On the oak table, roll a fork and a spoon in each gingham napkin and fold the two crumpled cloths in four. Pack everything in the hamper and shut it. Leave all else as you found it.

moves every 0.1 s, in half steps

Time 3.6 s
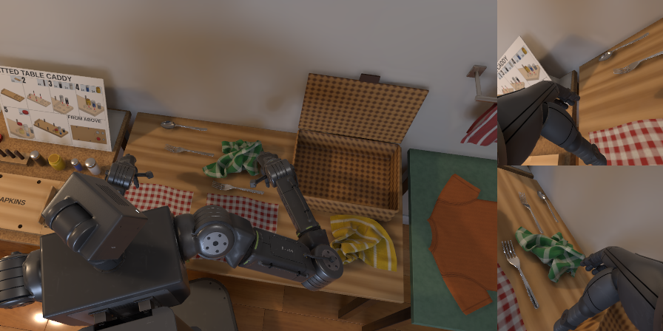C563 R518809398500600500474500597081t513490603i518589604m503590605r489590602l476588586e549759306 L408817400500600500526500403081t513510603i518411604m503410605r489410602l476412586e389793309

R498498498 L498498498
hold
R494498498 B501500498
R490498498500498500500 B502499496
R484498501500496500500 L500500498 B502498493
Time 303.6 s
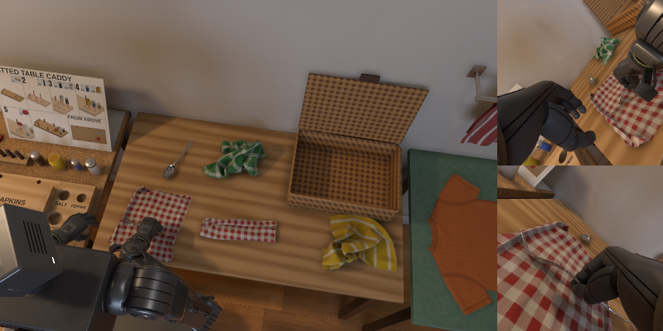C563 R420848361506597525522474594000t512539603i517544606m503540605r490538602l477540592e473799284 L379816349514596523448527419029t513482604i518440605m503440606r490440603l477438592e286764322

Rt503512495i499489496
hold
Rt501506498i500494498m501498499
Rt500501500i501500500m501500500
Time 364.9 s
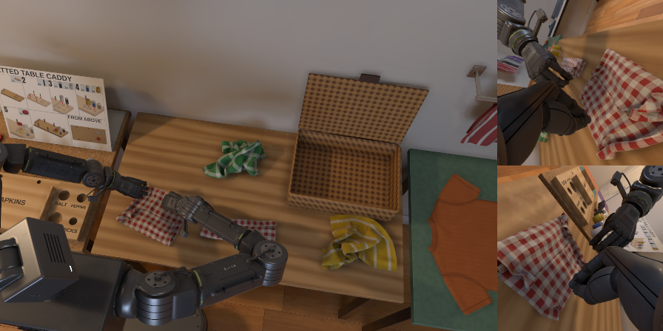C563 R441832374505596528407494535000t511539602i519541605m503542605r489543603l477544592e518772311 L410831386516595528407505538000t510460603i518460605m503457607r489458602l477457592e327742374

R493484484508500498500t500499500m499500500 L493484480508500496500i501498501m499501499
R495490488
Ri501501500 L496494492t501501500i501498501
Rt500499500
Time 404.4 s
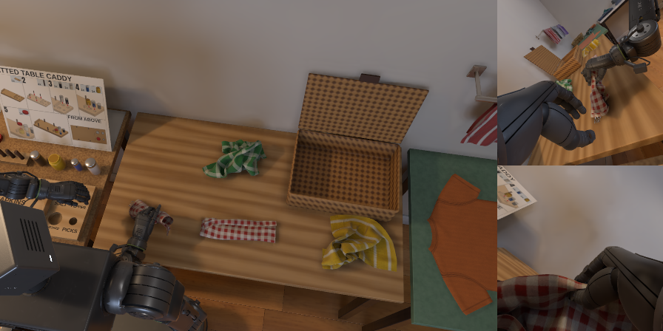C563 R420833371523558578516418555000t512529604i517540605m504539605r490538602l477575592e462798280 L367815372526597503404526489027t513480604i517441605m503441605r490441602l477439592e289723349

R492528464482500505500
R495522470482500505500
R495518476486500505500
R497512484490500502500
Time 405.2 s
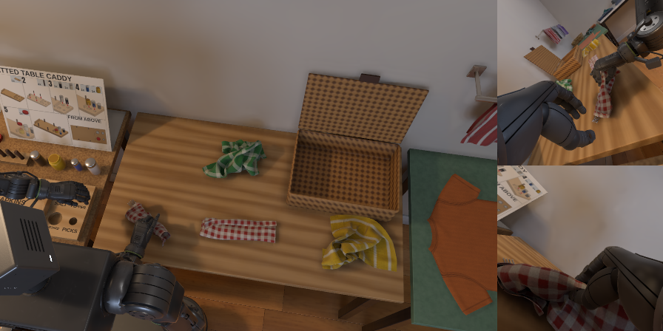C563 R419838365521567571519426564000t512529604i517540605m504539605r490538602l477575592e461798276 L367815372526597503404526489027t513480604i517441605m503441605r490441602l477439592e289723349

hold
hold
hold
hold
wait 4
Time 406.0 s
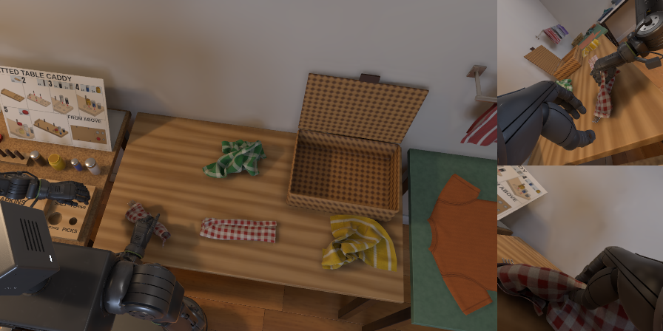C563 R419838365521567571519426564000t512529604i517540605m504539605r490538602l477575592e461798276 L367815372526597503404526489027t513480604i517441605m503441605r490441602l477439592e289723349

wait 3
R498502494
R496504490498500500500
R491508484
R487510483496500502500
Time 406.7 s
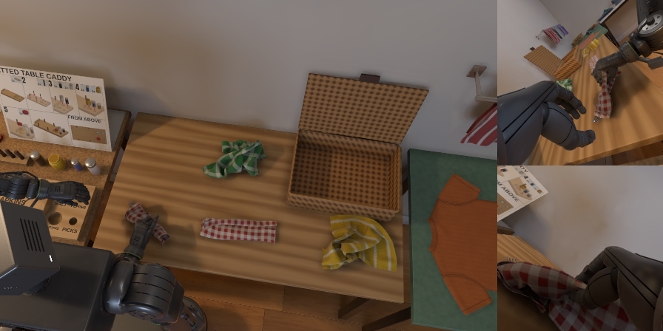C563 R418839364521568571519426565000t512529604i517540605m504539605r490538602l477575592e461798275 L367815372526597503404526489027t513480604i517441605m503441605r490441602l477439592e289723349

R485512481496500502500
R485512479494500502500
R485512479490500502500
R485512479486500505500
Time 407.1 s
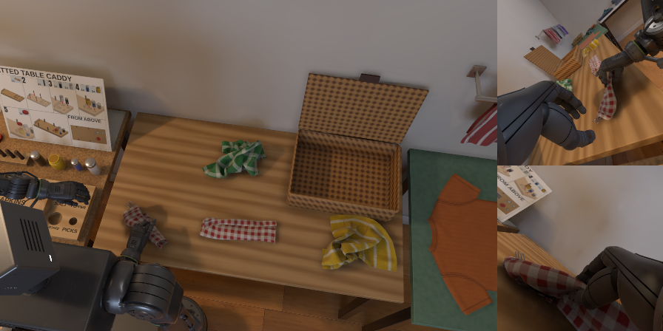C563 R415841361520571568520429568000t512529604i517540605m504539605r490538602l477575592e459798274 L367815372526597503404526489027t513480604i517441605m503441605r490441602l477439592e289723349

R487510483484500505500
R489510484482500507500
R491510486484500505500
R493508488486500505500
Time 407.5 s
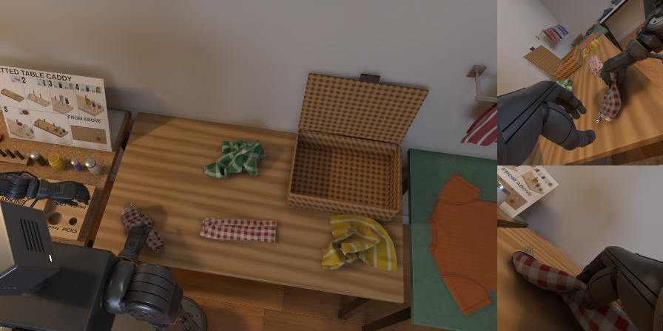C563 R413843359518577561522436574000t512529604i517540605m504539605r490538602l477575592e458798272 L367815372526597503404526489027t513480604i517441605m503441605r490441602l477439592e289723349

hold
hold
R500500496
hold
hold
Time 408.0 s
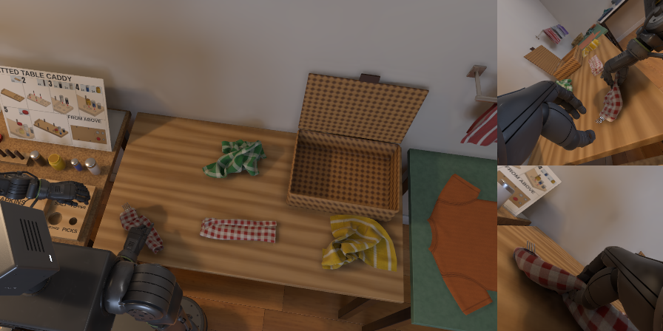C563 R413844358517579559522438576000t512529604i517540605m504539605r490538602l477575592e457798271 L367815372526597503404526489027t513480604i517441605m503441605r490441602l477439592e289723349

hold
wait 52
R502498500496502502500
R502500502490504504500
R504500504484506507500
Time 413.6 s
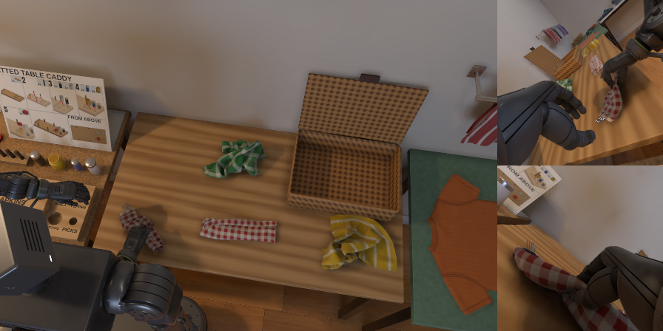C563 R413844358517581557524441577000t512529604i517540605m504539605r490538602l477575592e457798271 L367815372526597503404526489027t513480604i517441605m503441605r490441602l477439592e289723349

R504500504480508507500
R504500504478510509500
R504500506476510509500
R504500506476510509500
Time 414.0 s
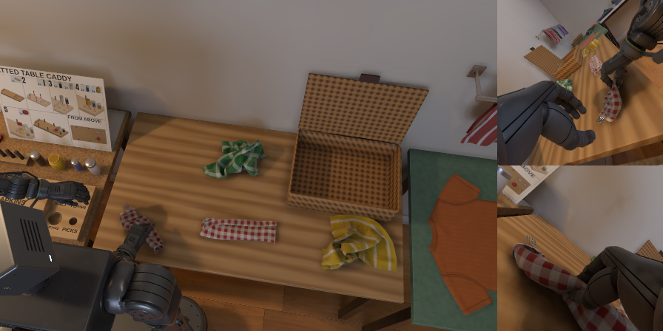C563 R413844359516588546531452582000t512529604i517540605m504539605r490538602l477575592e454797270 L367815372526597503404526489027t513480604i517441605m503441605r490441602l477439592e289723349

R504500506476510509500
R506500506476512511500
R506500506476512511500
R506500506476512511500
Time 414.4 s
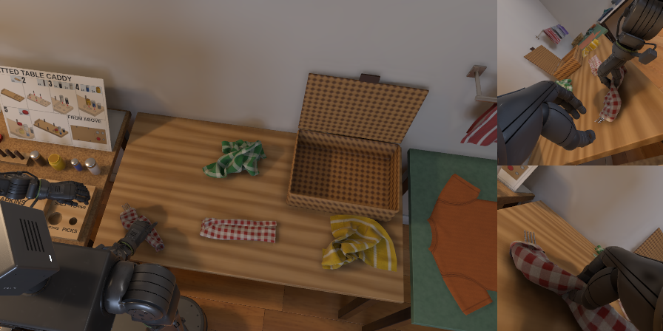C563 R414845360513594533539465585000t512529604i517540605m504539605r490538602l477575592e451798270 L367815372526597503404526489027t513480604i517441605m503441605r490441602l477439592e289723349

R504500506476510509500
R506500506478510509500
R504500506480508507500
R504500504482508507500
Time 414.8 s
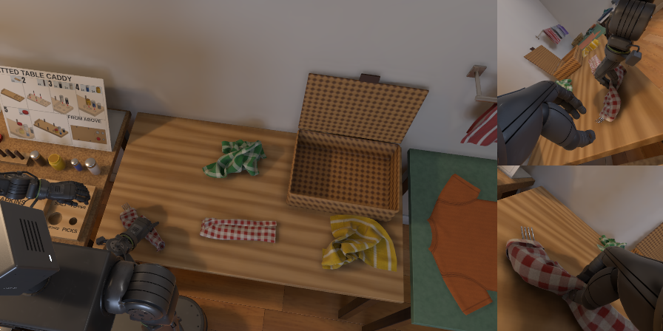C563 R414845360510597521544477587000t512529604i517540605m504539605r490538602l477575592e448798272 L367815372526597503404526489027t513480604i517441605m503441605r490441602l477439592e289723349

R502500502486506507500
R502500500490504504500
hold
hold
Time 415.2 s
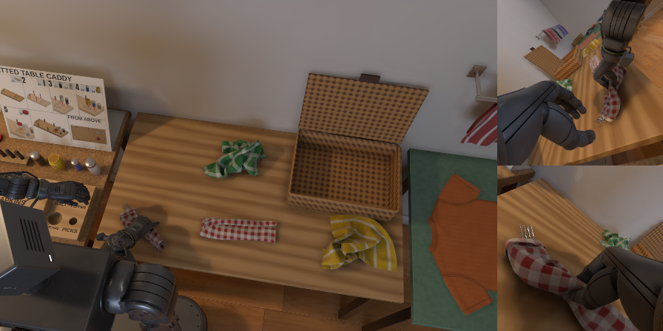C563 R414846361508599515547483587000t512529604i517540605m504539605r490538602l477575592e446798273 L367815372526597503404526489027t513480604i517441605m503441605r490441602l477439592e289723349

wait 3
Rt502510496i500496498m500500499r499503501l500498501
Rt501500499i501508501m499511501r498515503l500496501
Rt501490500i501519501m500518501r498519501l501490501
Rt501487501i501518501m500520501r499518499l501489500
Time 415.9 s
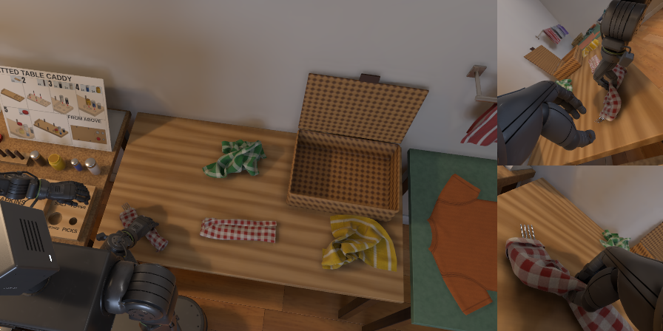C563 R414846361508599515547483587012t513525604i517549607m503551606r488552604l477568593e446798273 L367815372526597503404526489027t513480604i517441605m503441605r490441602l477439592e289723349

Rt500487501i500518499m500513500r500511499l501493499
Rt500493501i500510499m500508500r501505499l500498499
Rt500498500r502505499
Ri500501500m500502500r501503499
